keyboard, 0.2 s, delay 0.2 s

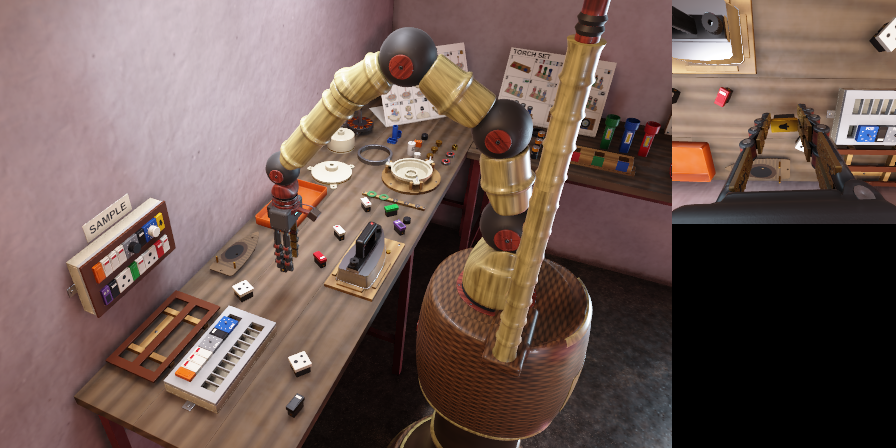R -126 979 1144, 0 100 1, -38 1 -92, 43. Base. Camera 1122, 0 61 80, 100 0 0

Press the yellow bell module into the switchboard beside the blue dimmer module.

> a29 f5 s24 q19 x10
